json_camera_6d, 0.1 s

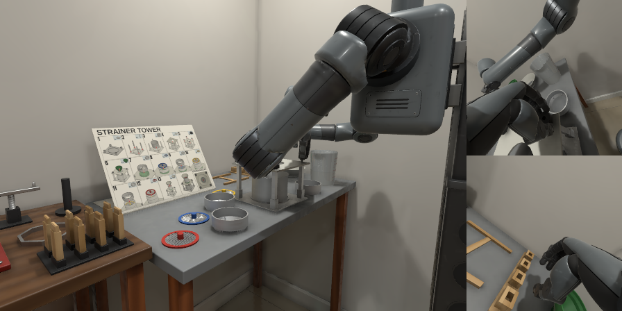R 114 -4 1374, -16 93 33, -69 -34 63, 38, tips 16 20 123, 26 74 125, 6 74 125, -13 40 66. L 252 -1 967, -2 99 13, -35 12 -93, 22, tips 17 -28 123, 25 -66 124, 6 -67 124, -14 -43 56. Base. Camera 312, 0 -99 -15
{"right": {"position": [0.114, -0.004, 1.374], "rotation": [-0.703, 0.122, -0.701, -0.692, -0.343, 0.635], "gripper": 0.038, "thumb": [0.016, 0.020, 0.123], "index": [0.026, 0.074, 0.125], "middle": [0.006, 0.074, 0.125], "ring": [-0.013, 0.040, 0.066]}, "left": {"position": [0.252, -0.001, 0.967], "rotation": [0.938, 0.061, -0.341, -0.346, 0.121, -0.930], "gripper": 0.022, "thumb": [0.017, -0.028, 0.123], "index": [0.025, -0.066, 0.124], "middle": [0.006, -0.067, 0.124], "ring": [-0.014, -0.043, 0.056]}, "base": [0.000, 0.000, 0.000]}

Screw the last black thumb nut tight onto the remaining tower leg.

{"right": {"position": [0.114, -0.004, 1.374], "rotation": [-0.703, 0.122, -0.701, -0.692, -0.342, 0.635], "gripper": 0.037, "thumb": [0.016, 0.019, 0.123], "index": [0.026, 0.074, 0.125], "middle": [0.006, 0.074, 0.125], "ring": [-0.013, 0.040, 0.066]}, "left": {"position": [0.251, 0.003, 0.965], "rotation": [0.938, 0.061, -0.341, -0.346, 0.118, -0.931], "gripper": 0.007, "thumb": [0.018, -0.042, 0.119], "index": [0.025, -0.060, 0.122], "middle": [0.006, -0.060, 0.121], "ring": [-0.013, -0.043, 0.056]}, "base": [0.000, 0.000, 0.000]}
